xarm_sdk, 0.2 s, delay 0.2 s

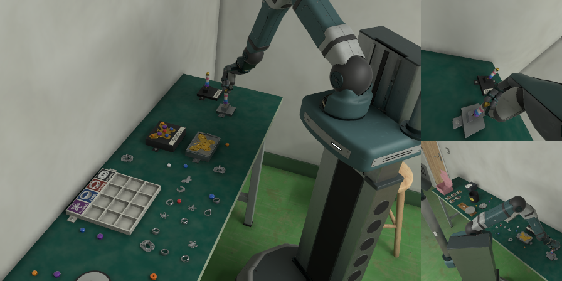R 114 -573 106, 11 1 -99, -10 -100 -2, 3, tips 13 38 124, 24 58 125, 6 54 124. Base. Camera 965 846 1083, -39 -70 -60, -89 45 6
arm.set_servo_cartesian([114.1, -572.5, 105.6, -178.9, -6.5, -5.6])
arm.set_gripper_position(28)
arm.move_thumb(12.6, 37.6, 123.7)
arm.move_index(24.0, 57.8, 125.3)
arm.move_middle(6.5, 53.6, 124.2)
base.move(0.0, 0.0, 0.0)

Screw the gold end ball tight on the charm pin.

arm.set_servo_cartesian([112.5, -573.3, 105.2, -178.1, -8.1, -8.1])
arm.set_gripper_position(0)
arm.move_thumb(19.7, 55.6, 116.7)
arm.move_index(21.5, 46.4, 121.1)
arm.move_middle(5.4, 47.1, 121.3)
